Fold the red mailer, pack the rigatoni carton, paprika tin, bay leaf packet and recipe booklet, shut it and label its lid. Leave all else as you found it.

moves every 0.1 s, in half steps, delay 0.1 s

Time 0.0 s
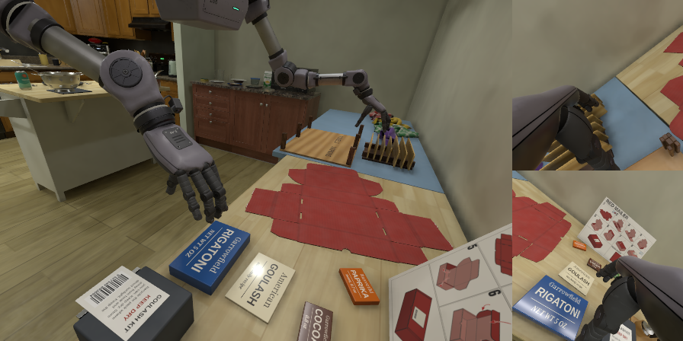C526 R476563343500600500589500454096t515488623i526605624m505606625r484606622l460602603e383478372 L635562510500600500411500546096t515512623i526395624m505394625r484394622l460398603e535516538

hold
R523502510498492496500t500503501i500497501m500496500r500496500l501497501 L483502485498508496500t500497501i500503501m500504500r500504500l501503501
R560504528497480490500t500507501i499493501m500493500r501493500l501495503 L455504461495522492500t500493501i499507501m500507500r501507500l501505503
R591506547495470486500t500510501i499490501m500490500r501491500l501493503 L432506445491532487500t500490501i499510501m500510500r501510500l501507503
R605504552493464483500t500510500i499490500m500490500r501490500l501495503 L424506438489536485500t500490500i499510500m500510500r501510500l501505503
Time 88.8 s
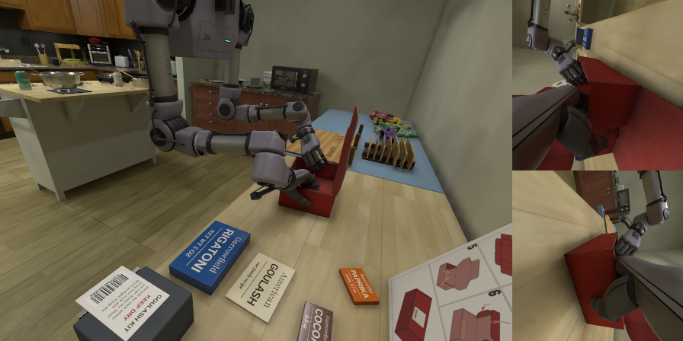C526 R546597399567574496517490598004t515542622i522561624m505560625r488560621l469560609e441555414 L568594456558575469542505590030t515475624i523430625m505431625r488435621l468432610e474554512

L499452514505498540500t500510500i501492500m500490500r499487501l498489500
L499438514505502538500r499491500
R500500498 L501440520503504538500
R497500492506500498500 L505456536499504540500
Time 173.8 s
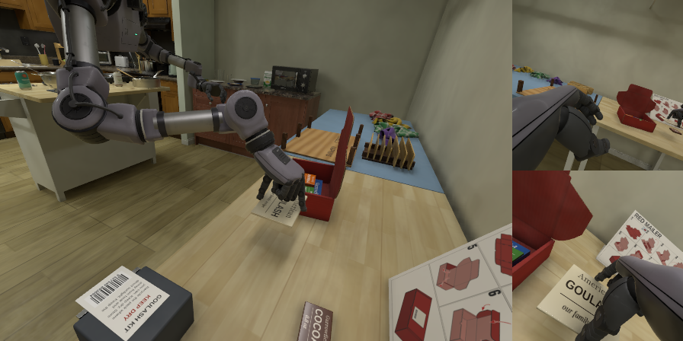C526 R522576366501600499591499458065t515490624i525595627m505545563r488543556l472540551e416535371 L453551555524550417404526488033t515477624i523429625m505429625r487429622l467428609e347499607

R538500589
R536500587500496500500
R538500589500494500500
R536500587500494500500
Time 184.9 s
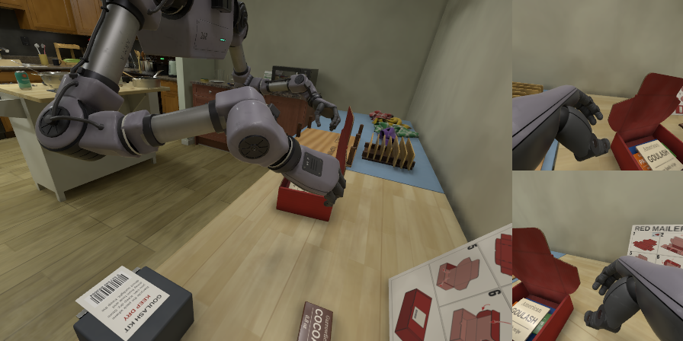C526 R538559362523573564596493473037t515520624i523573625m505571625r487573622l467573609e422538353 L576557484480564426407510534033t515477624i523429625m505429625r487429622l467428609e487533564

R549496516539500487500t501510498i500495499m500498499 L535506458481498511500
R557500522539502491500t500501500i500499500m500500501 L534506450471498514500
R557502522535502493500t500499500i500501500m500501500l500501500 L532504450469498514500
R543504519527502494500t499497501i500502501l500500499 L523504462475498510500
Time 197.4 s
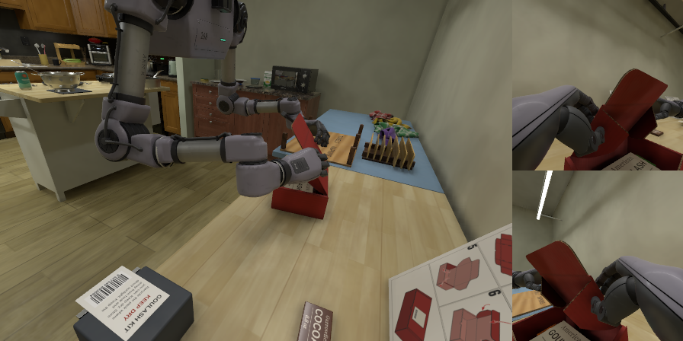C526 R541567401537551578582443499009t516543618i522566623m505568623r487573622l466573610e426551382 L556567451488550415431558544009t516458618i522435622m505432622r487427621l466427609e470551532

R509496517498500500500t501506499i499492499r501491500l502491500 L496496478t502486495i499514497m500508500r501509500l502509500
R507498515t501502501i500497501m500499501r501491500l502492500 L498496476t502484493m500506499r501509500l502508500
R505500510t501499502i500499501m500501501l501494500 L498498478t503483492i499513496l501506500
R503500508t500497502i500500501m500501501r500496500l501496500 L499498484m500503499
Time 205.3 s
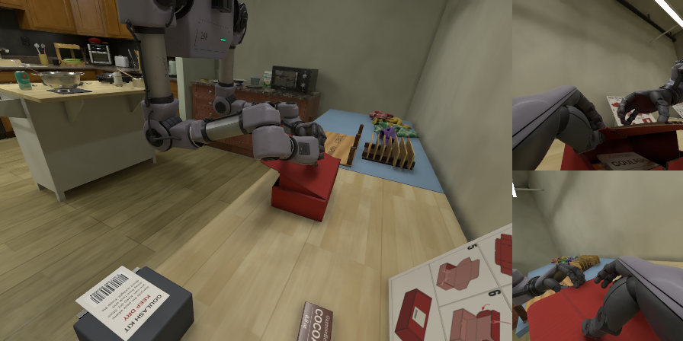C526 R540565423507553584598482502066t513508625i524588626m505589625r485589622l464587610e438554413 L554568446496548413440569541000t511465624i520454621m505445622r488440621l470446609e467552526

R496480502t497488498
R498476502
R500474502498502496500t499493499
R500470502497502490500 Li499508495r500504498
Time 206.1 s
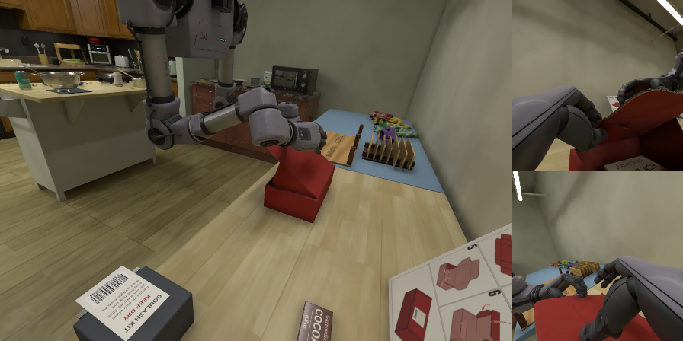C526 R539554423513555582597475502073t513500624i524588626m505589625r485589622l463587610e439553416 L554568446496548413439568541000t516463624i521449622m505446622r488444619l470446609e467552526

R500464500493502481500t502504500i500499500 Lt509467483i499514493r500499501
R502466498493502483500t502505501r500497500l500499500
R504466494495502484500t501517501i499492500m500496500r500496500l500500499 Li499517492m500507496r500500501
R505466492495500484500t501525498i499487499m500492499r501494500l500498499
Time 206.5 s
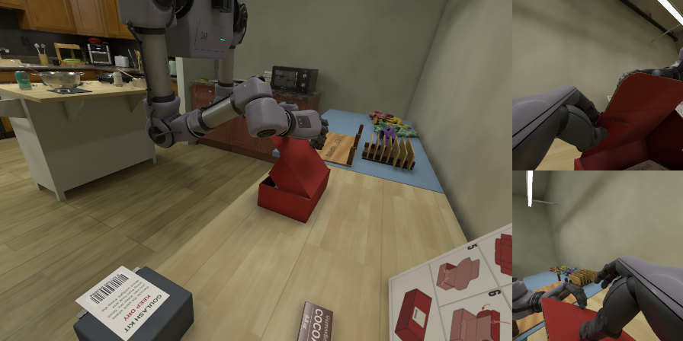C526 R540547422521557580593464502069t515504624i524588626m505588625r486587622l464584611e438553418 L554567446496548413439568541000t518461624i521447623m505447622r488444620l470446609e467552526

R503468490495500486500t500499500i500500499m500498500r500498500l499504499 Lt507469484r500501500
R503470488495500486500t500493500i500502500m500498500r500497500l500502498
R496476474497500486500t500494500i500501500m500498500r500497500l501497499 Lt506469484i499517491r500502500
R486484451499502486500i500498500m500499500r500499500l500501499
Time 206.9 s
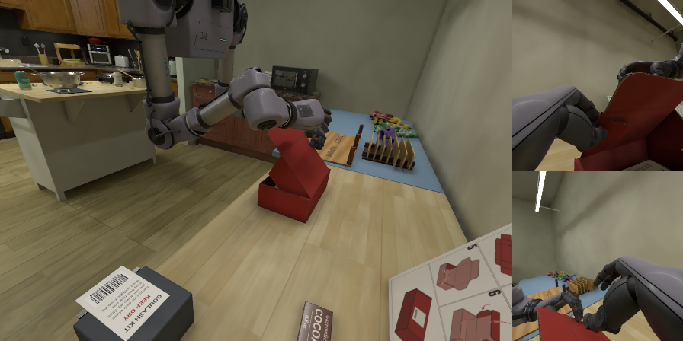C526 R541541420527557578589454503055t515513625i524582625m505583625r486583622l464584610e439553415 L554567446496548413439568541000t518461623i521447623m505447622r488444620l470446609e467552526

R474492422501502488500i500499500r500499500l500500499
R467500405503504488500i500499500m500500501l500499500 Lm500507496r500502500
R461508397503504488500t500501500r500499500l501496500
R461516399505504488500t500506500i500496500m500498500r500498500
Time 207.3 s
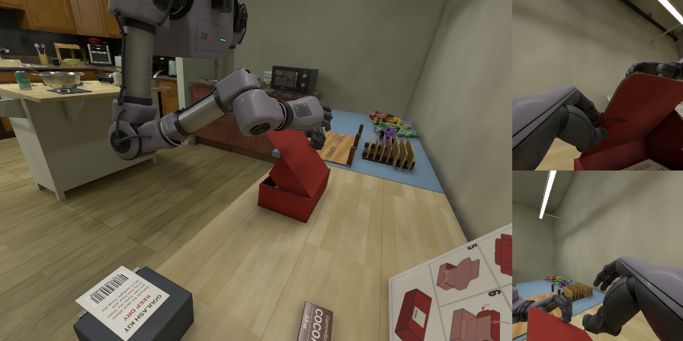C526 R537538407533555577584446502052t515514624i524581625m505582625r486581622l465582609e425551384 L554567446496549413439568541000t518461623i521448623m505447622r489446620l470446609e467552526

R470542416t499500500i500499500 Lt506469484i499518491r500502499
R482570441502502496500t500503500i500498500m500498499l500499500
R491592463t500498500i500500501m500498500
R494596475
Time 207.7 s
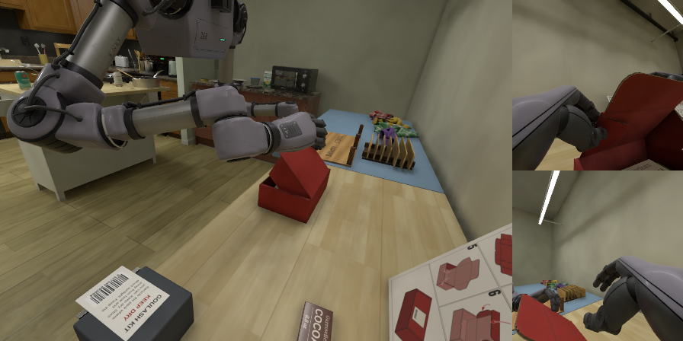C526 R531546389537552577581441500047t515517624i523578625m505580625r486579622l465579609e413534353 L554567446496548413439568541000t517461623i521448623m505447622r489448620l470446609e467552526

R497570486
R499540492500500500500i500500499 Lt505470485m500506497
R498516496
hold
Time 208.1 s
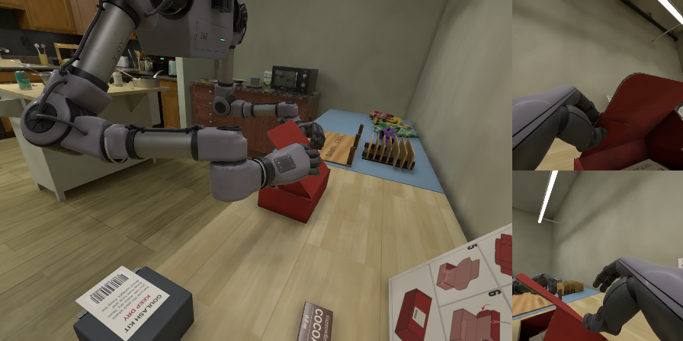C526 R530561386538551577580441499048t515516624i523578626m505578625r486579622l465579609e414537357 L554567446496548413439568541000t517461623i521448623m505447622r489448620l470446609e467552526

R500502500
hold
R500500502t500501500i500499500m500499500r500499500l500499500
R485512511496510494500t500503500
R468530526493522487500t500501500l500498500 Lt504470485i499519490r500500501
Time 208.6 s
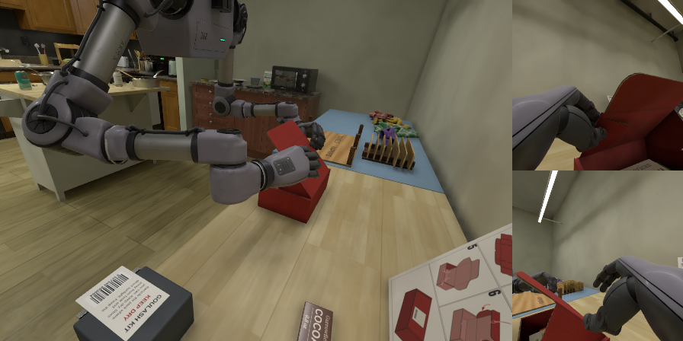C526 R530561386539551577580440499047t515516624i523578625m505578625r486578622l465579609e412537358 L554567446496548413439568541000t517461624i521448623m505447622r489448620l470446609e467552526

R459540537493528483500t500501500r500498500
R463536539493528483500t500509499i500495500m500497500r500495500l501496500
R483524537495520490500t500501500i500498500m500498500r500498500 Lt504475489i499516492m500504498r500501500
R501512538t500502500i500496500m500495500r500496500l501497500 Lt503478491i499514493m500503498
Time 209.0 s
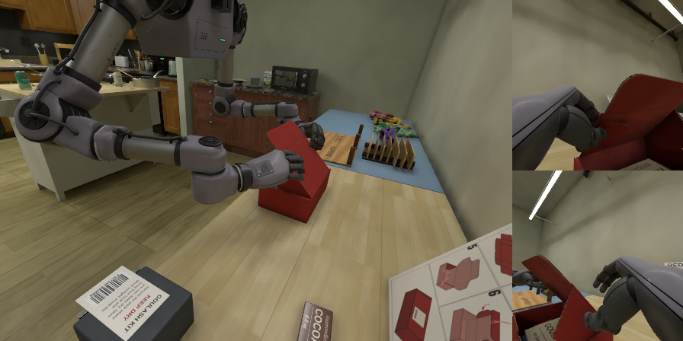C526 R523568391556549567573433489042t515519624i523576625m505577625r487576622l466576609e403537366 L554568446496549413439568541000t516461624i521448623m505447622r489448621l470446609e467552526

R517504539t500504500m500498500l500498500
R523502542t501515497i499493499m500497499r500495500l501497500
R521498536t500500501i500499500m500498500r500498500 Lt503474488i499516492m500504498r500501500
R516496525t500499501i500498501m500496501r500497500l501496500 Lt504471486i499518491m500505498r500502499
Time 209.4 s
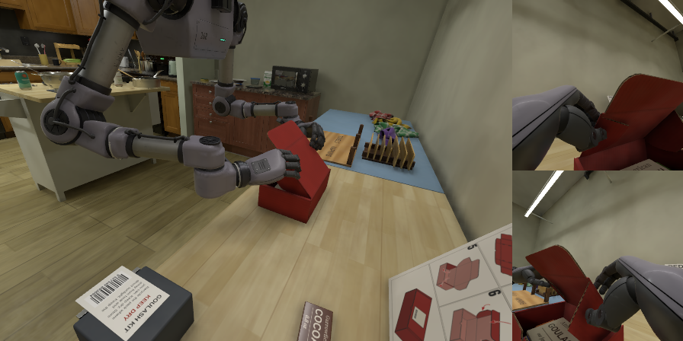C526 R525570399559549564572431487031t515526623i523571625m505573625r487572622l467572609e403543380 L554568446496549413439568541000t516462624i521448623m505446622r489448621l470446609e467552526

R513496515t500495501i500502501m500496501r500496500l501496500 Lt503476489i499515492m500504498r500501500
R513496513m500495500r500495500l501496500 Lt503480491i499514493m500502499
R511496511t501503499i500498499m500499499r500495500l501496500
R509496509t501509499i500495499m500499499l501497500 Lt503478490m500503499
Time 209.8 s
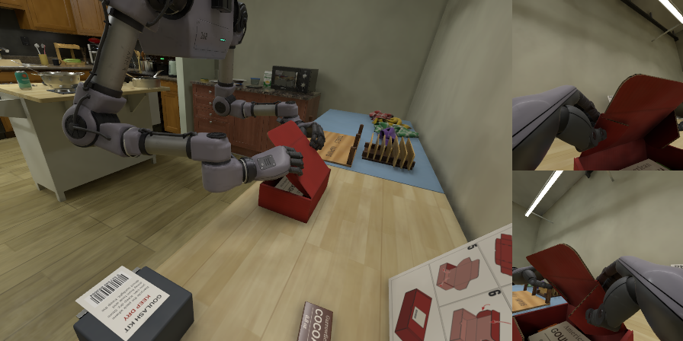C526 R529569404559549564572431487032t514523624i523571626m505567626r488566622l468567609e406546390 L554568446496549413439568541000t516462624i521448623m505447622r489448621l470446609e467552526

R508496505 Lt502479491m500502499
R508494505500500498500t501507499i500497500 Lt503476489i499515492m500503498r500502499
R506496502t501507499i500497500m500498500r500499500l500499500 Lt504472487i499517491m500504498
R506496502t501508499i500497500m500497500r500498500l500498500 Lt504469485i498519490m500505498
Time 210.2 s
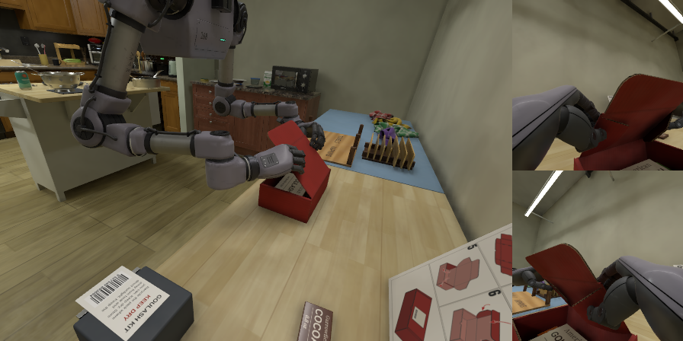C526 R530568405559549564571431487023t515528624i522566625m505567625r488564622l468565609e407547391 L554567446496549413439568541000t516462624i521448623m505447622r489448621l470446609e467552526

R504496502t501509498i500496499r500498500
R504496502t501509497i500495499m500497499r500497500l501497500 Lt504468484i498520489m500506497l500501500
R504500502t502509497i500495499m500496499r500497500 Lm500506497
Rt502509497
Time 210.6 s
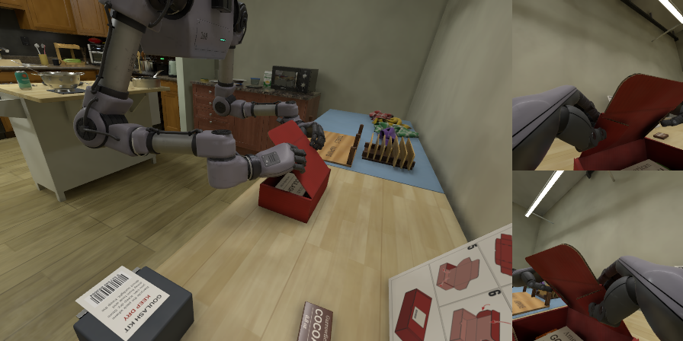C526 R531567405559549564571431487014t514534623i522561624m505564624r488561622l469562609e408548392 L554567446496549413439568541000t515461624i521448623m505447622r489449621l471446609e467552526

Rt502509498i500497500m500497500l500499500
R500500498t502509498i500497500r500499500l500499500
Rt502510497i500496499m500498500r500498500l500498500
Rt502512496i499493498m500497499r500497500l501497500
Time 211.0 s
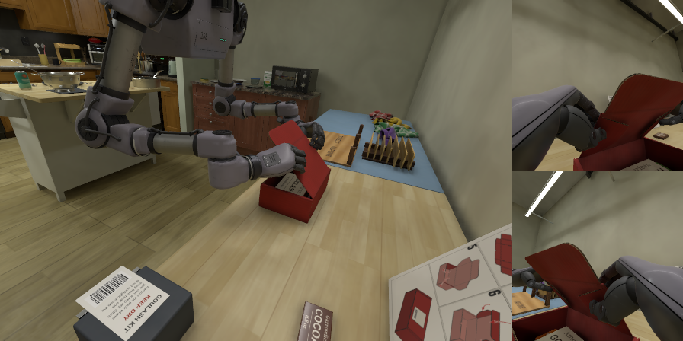C526 R531568405559549564571431487006t515538622i522559624m505560624r488559622l469560609e409548392 L554567446496549413439568541000t515461624i521448623m505447622r489449621l471447609e467552526

Rt502513495m500497499
Rt502514495i499492497m500497499
Rt502516494i499491497m500497499r500499500l500499500 Lt503473488i499518491m500505498
Rt503517493i499490496m500497499r500499500l500499500 L498504502t501488496i499508497m500502499r500501500
Rt503518493i499489496m500496499l500499500 L496506504t500501500i500499500m500499500r500499500
Rt503519492r500499500l500499500 L496508506l500499500
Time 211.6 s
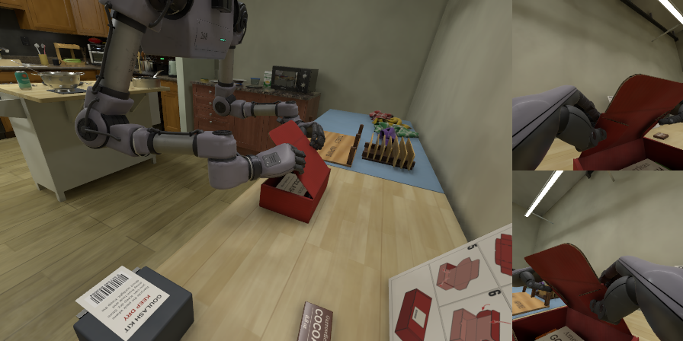C526 R532568405559549564571431487004t514539622i521558624m505557624r488556622l470557609e409548392 L554568446496549413439568541001t515463624i521447623m505446622r489448621l471447609e467552527

R500500500t504521492i499488496m500495499r500498500 L496508506r500499500
Rt504522490i499487495m500495498r500496498l500499500 L496508506t500499499i500501499m500500499r500499500l500498500
Rt504524490i499486495m500494498r500495498l500498500 L497508508t500499499i500501499m500500499l500498500
Rt504525488i499485494m500493497 L506506523t501503499i500497499m500496499r500495500l499494500
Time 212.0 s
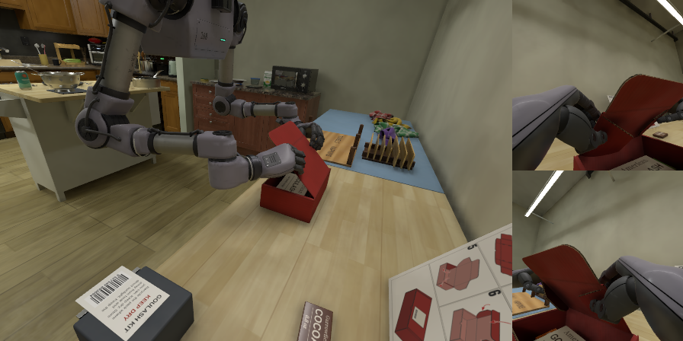C526 R532568405559549564571431487003t514539623i521557625m505557624r489555622l470555609e409548393 L553568447496548413439568541009t515466624i521442624m505442623r489445621l470445609e467552528

Rt505526488 L515502541t501508500i501491501m500491501r499487500l498490500
R500498500500500502500t505527487i499484493 L519490545502508504500t500512500i501485501m500485502r499484500l497486500
R502498500t505528486m500493497 L514476531503520508500t500512500i502483501m500485502r499489500
R502498498502500504500 L511462513505530512500t500511500i501487500m500488501r499489500l498489500
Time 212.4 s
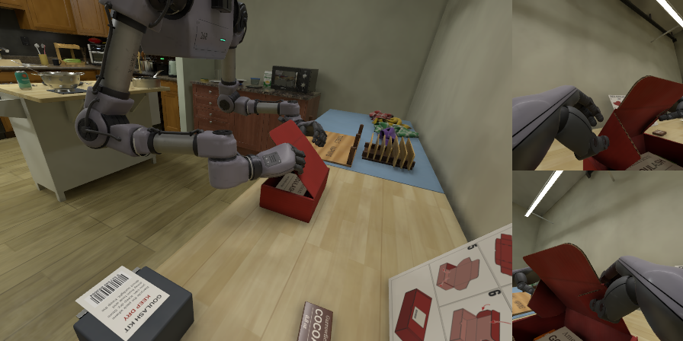C526 R532567405559549564572431487003t514539623i521557625m505557624r489555622l470554609e409548393 L556567455489549414440566545035t515477624i523427625m505427625r487430621l467431609e474549538

R504498498502500504500t505530484i499482492m500492496 L506454502507534515500i501494500r499491500l498490500
R504498498502500506500 L500436496505528510500i500499500m500498500
R504496498502500506500t506531483i498481491m500491496 L497416492504518506500
R504496498502500506500 L491406483502508504500
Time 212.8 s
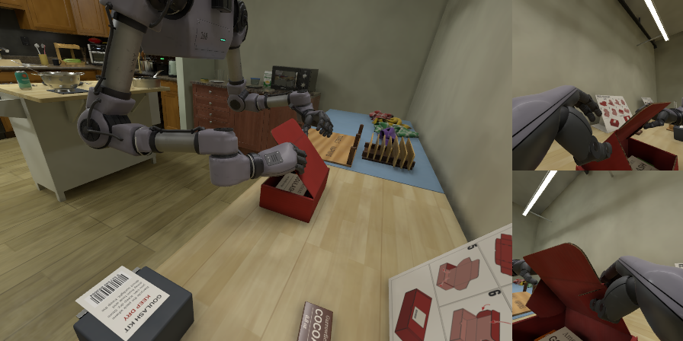C526 R532567405557550565574434486003t515540623i521558625m505557624r489555622l470554609e409548393 L556556455471551419445560558047t515484624i523421625m505421625r486421621l465422609e482548539

R504498498502500504500t506532482i498480491 L484406471504504504500
R502498498502500502500 L468430446508504505500
L454456420514506507500t500501500i500499500m500499500l500499500
L448482412512504507500t500503500i500498500m500498500r500498501l500498500
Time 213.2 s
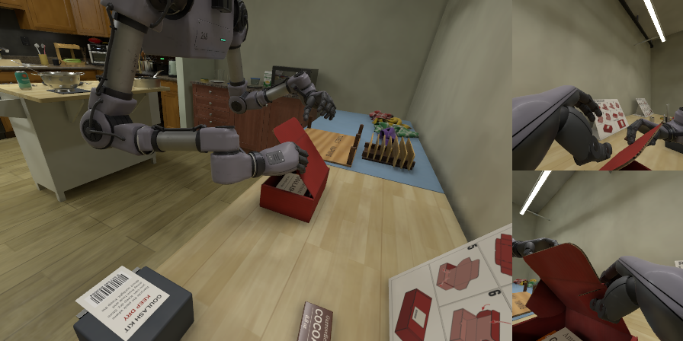C526 R533566405556550566575436485002t515540623i521558625m505557625r489555622l470554609e410549394 L549540445465555424445554564048t515484624i523421625m505421625r486421621l465421609e482552526

L450496418508502505500
L462502443r500499500
L478502466502502500500
L493500489
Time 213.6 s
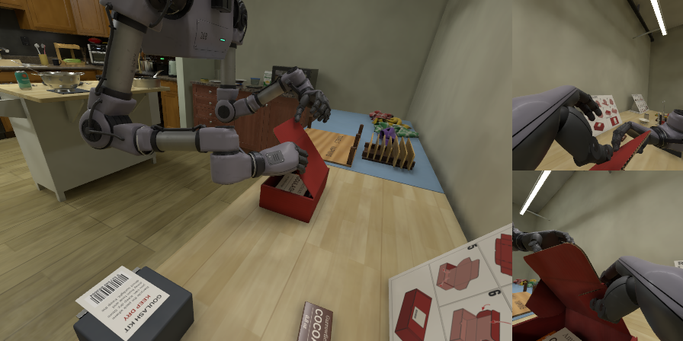C526 R533566405556550566575436485002t515540622i521558625m505557625r489555622l470554609e410549394 L541539432463556426444550566052t515487624i524420625m505420625r486420622l465419609e474554502

hold
hold
hold
R502500500503500510500 L484514505500498500500
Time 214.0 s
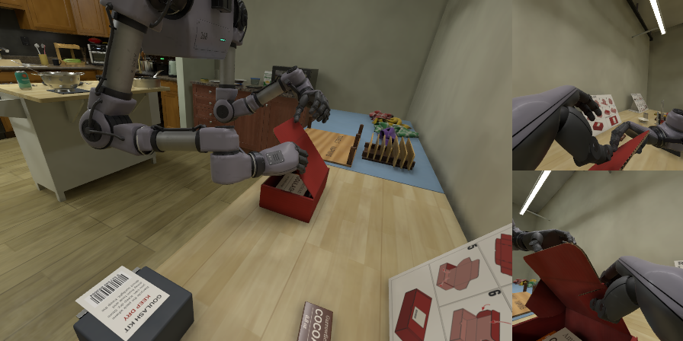C526 R533566405556550566575436485002t515540622i521558625m505557625r489555622l470554609e410549394 L541539432462557427445550567052t515487624i524420625m505420625r486420621l465419609e473554499

R502500500507500517500 L465528509502496502500t500499500i500501500m500501500r500501500l500501500
R500502500507500515500 L459540513504496506500t500495500i500502500
L465544513503498508500t500491500i500505500m500502500r500502500l500501500
L477550512507500515500t501488499i499508500m500504500l500501500
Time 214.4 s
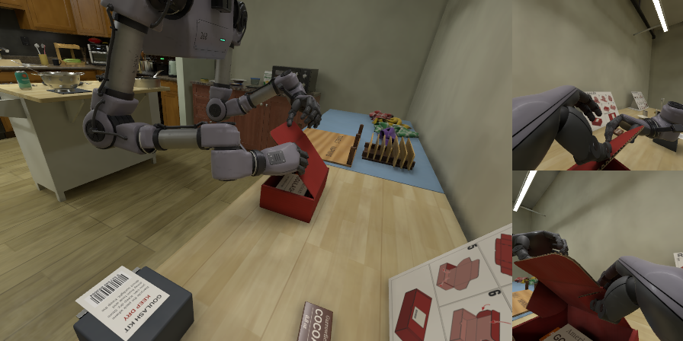C526 R533567405552552568580443483003t513539623i521556624m505557625r488556622l470554609e411549396 L535545434463557427442548566045t516481624i523421625m505420625r486420622l465420609e465554500

Rt508534481i499483492l500498499 L483554509511500519500t499506500i500500501m500501500
L492556503511500521500t498514501
Ri499486493m500492496l500497499 L496552500509500519500t497518502i500496500
Rt510537481i499489495m500493497l500497499 L500538500t495517501
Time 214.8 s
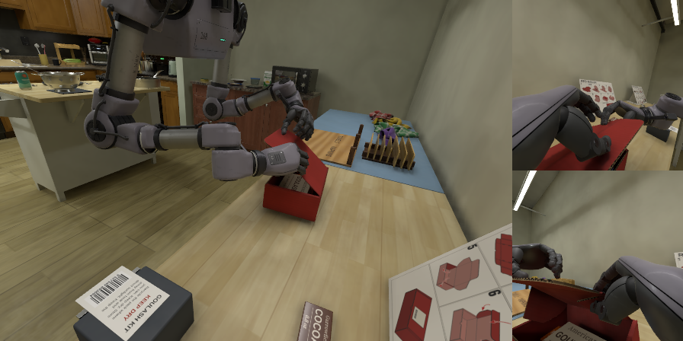C526 R533567405552553568580442484003t511535623i521551623m505555624r488558622l470557609e411549396 L532555435456556430437536569039t519476623i523423626m505422625r486421622l465421609e461553502

Rt511538480i499492496m500494497r500494498 L500524502504500504500t493517501
Rt512538480l500496499 L500514502t491516500
Rl500497499 Lt491516500
Lt491514500
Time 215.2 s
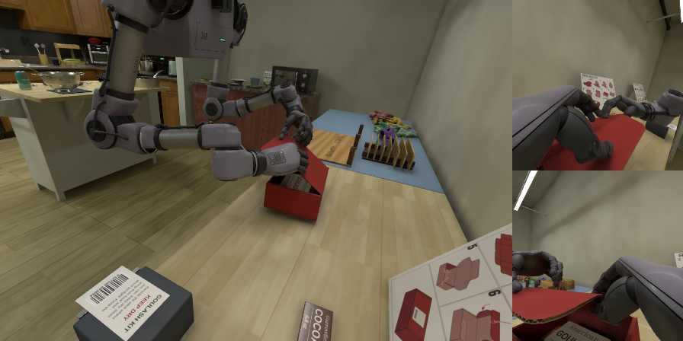C526 R533567405552553567580442484003t511535624i521551623m505555624r488558623l470558609e411549396 L532558435454555431436533569047t518484624i523422625m505422625r486422622l465421609e461553502

Rt512539479l500497499 Lt492512500
Rt512540478l500497499
Rl500497499 Lt494507499
Rt513540478l500498500
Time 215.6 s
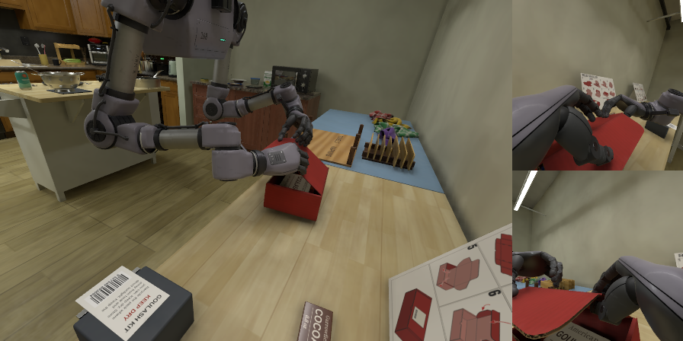C526 R533567405552553568580442484003t512535624i521551623m505556624r488558623l470558609e411549396 L532558435454555431436532569053t514490625i523422625m505422625r486422622l465421609e461553502

Rl500498500 Lt495504499
Rl500497499 Lt495503500
Rl500496499 Lt496503500
Rl500497499 Lt496502500
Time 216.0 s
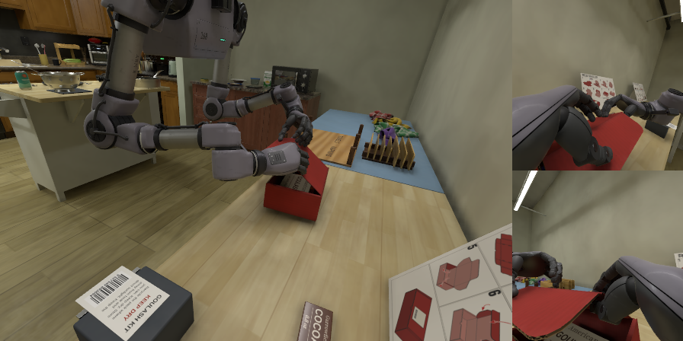C526 R533567405552552568580442484003t512536624i521552623m505556624r488558623l470558609e411549396 L532558435454556431436532569052t513489624i523422625m505422625r486422622l465421609e461553502

Rt513539478l500498500 Lt497502500
Rl500498500 L496512502498496498500t500499500i500501500m500501500r500501500l500501500
Rl500497499 L489530507497488490500t501498500
Rl500497499 L489538509495484490500t501498500
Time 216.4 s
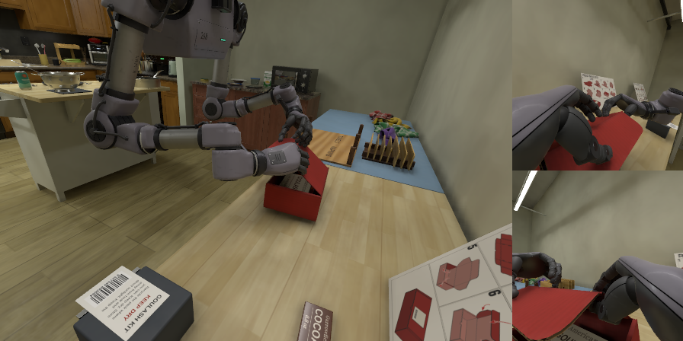C526 R533566405552552568580442484003t513536624i521552623m505556624r488558623l470558609e411549396 L531561436457556429434535567047t516485625i523422625m505422625r486422622l465422609e458553503

Ri499492496l500497499 L498528502498490496500m500499500r500499500l500499500
Rl500498500 L508518495502496502500t498503500i500497500m500496500r500499500l500498500
Rt514539478l500497499 L513514491504500506500t498504500i500495500m500495500r500498500l499496500
Rt514539478l500497499 L511516491503500508500t497502500i500497500m500497500r500500501l500498500
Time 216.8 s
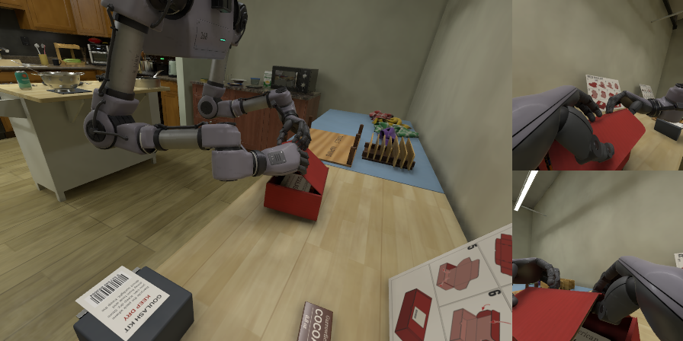C526 R533567405552553567580442484003t513536624i521552623m505556624r488558623l469559609e411549396 L532563436462556427432536563051t518486625i523421625m505420625r486418622l465419609e455552504

Rl500497499 L511514493503500508500t496506500i500495500m500496500r500497500l499495500
Rl500498500 L511512491503500508500t495504499i500498500m500498500r500500499l500498500
Rr500493497l500498500 L513512491503500508500t494507499i500495500m500495500r500497500l499495500
Rt514540477i499492497l500498500 L513512491503500508500t494505499i500498500m500498500r500499500l500499500
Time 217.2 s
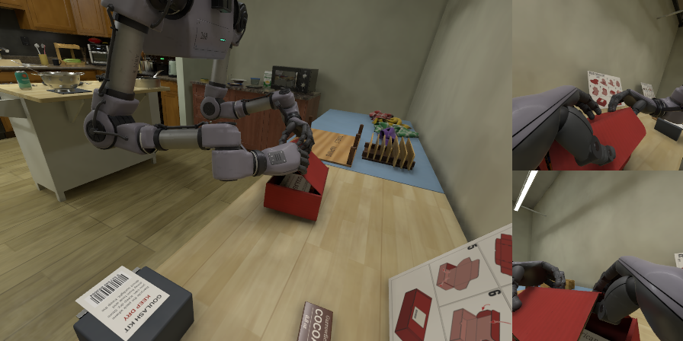C526 R533567405552552568580442484003t513536624i521552623m505556624r488558623l469559609e411549396 L534565435458555428430531564060t518491624i524416625m505416625r486414621l464414609e458553502

Rl500497499 L513512491503500508500t494507500i500495500m500495500r500496500l500498500
L513510493504500506500t494508500i500495500m500496500r500495500l500499500
R500500500502502500500 L510510495l500499500
Ri499491496m500492496l500499500 L512512495500500500500t496501500i500501500m500501500r500501500
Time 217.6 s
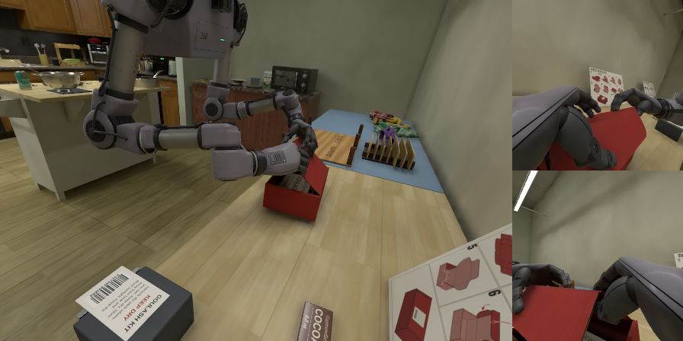C526 R533566405552552568580442484003t514537624i521553624m505556625r488558622l470558609e411549396 L537566433456555429429526565074t516499624i524410625m505410625r485408621l463410609e462553499

R500502500500500498500r500494498 L512512497498500496500t499489500i500505500m500503500r500503500
R502502500498500496500 L512512499498500494500r501508500
R502504498498502494500 L510510499496500494500t499488500i500504500m500502500r500502500
R500506500498502494500i499488495l500498500 L508510499496500494500t499489500i500504500m500503500r500502500
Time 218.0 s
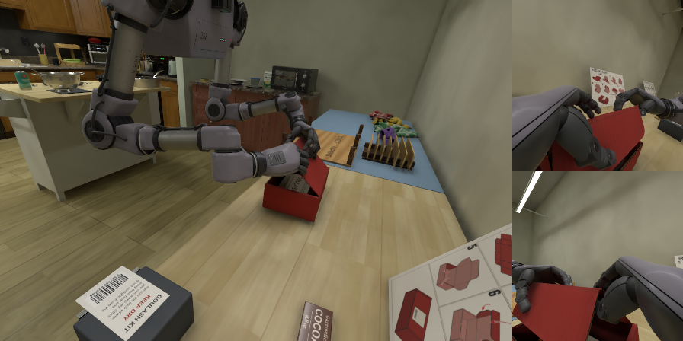C526 R533567404554551567577439484003t515538623i521554624m505556625r488558622l470557609e411549394 L539568433457555428430529565064t517494624i524415625m505413625r485411621l463410609e464554500

R500506502497500492500 L508508499497498492500t499488500i500505500m500504500
R502504502496500494500 L506506498t499488499i500505500m500505500
R502502500498500496500 L502502496500500502500t499487499i500505500m500505500r500502500
Ri499486494m500491496r500495498l500499500 L500500498503500508500t500495500i500502500m500503500r500501500
